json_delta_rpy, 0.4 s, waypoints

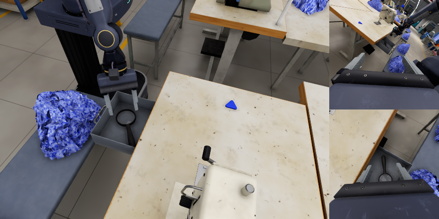R 417 -537 827, 24 -35 -91, -83 -56 0, 70. L 346 70 974, 25 -91 -32, -82 -38 42, 110. Camera 635 -874 1342, -14 59 -80, 95 30 5

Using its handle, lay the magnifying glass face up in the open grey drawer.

{"done": true}
